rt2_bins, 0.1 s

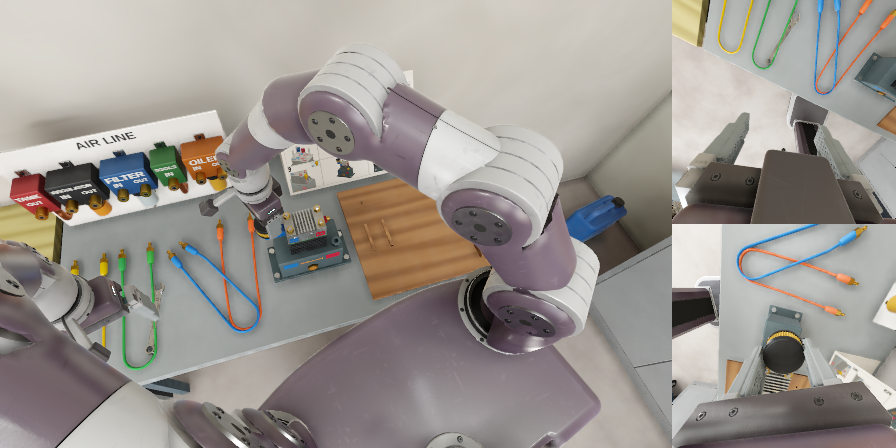R 458 24 225, -1 -1 -100, 99 16 -1, 51. L 352 316 321, 0 0 -100, 0 -100 0, 94. Base. Camera 63 97 906, 41 -25 -88, -52 -85 0

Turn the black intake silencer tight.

0 128 128 128 128 128 128 133 128 128 128 128 128 128 0 128 128 128
